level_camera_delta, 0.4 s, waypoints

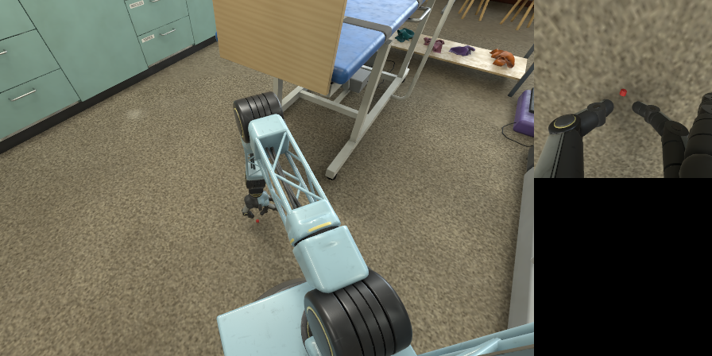R -50 1145 722, 0 100 0, 94 0 34, 31, tips 0 -28 176, 30 125 157, 0 26 178, -30 125 157. Base. Head -20 50. Camera 1229, 0 77 64, 100 0 0

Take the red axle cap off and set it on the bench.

R500505500501500500500t500500500i500500500m500500500r500500500 E500500
